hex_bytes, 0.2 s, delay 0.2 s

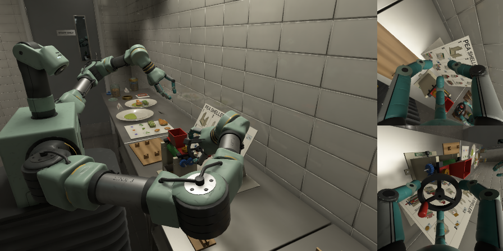R 35 389 766, -34 61 72, 33 -64 70, 84, tips 0 -51 147, 43 24 146, -43 25 146. L -99 291 1165, 55 82 12, 76 -56 32, 36, tips 0 26 147, 22 -13 147, -22 -13 146. Base. Camera 618, -1 37 93, 100 2 0

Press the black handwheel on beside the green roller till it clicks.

79F6F3890691991961829800800800800800800800800800800800800800800800BFC800800800800800800800800800800800800
